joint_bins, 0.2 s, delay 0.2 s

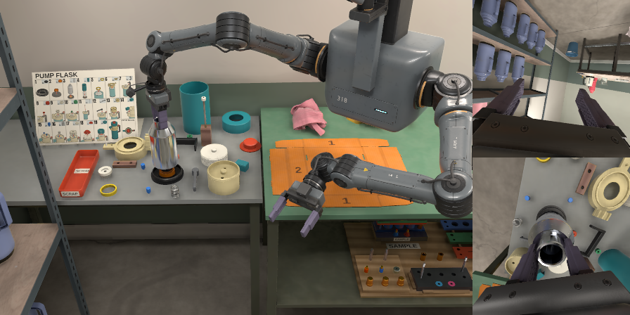R joints 121 9 110 90 64 31 12, 407 -605 975, 0 0 -100, -39 -92 0, 47. L joints 70 27 -96 117 -12 -90 108, 537 20 924, 92 0 -39, 0 100 0, 94. Torso joints 336. Base. Camera 1435 575 1876, -64 -52 -57, -62 79 -3

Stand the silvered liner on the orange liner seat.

127 128 129 129 127 127 128 113 128 128 128 128 128 128 128 255 128 128 128 128
